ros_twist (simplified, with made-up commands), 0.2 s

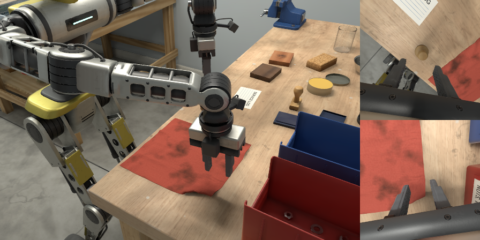R 622 -119 53, 4 8 -100, 99 10 5, 40. L 431 165 120, 8 -3 -100, 55 -83 7, 55. Camera 850 -600 569, -46 67 -58, 84 55 -3

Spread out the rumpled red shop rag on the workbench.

right_twist: {linear: {x: 0.041, y: -0.036, z: -0.021}, angular: {x: 0.56, y: 0.04, z: -1.28}}
right_gripper: {position: 0.033}
left_twist: {linear: {x: 0.000, y: 0.000, z: 0.000}, angular: {x: 0.00, y: 0.00, z: 0.00}}
left_gripper: {position: 0.055}
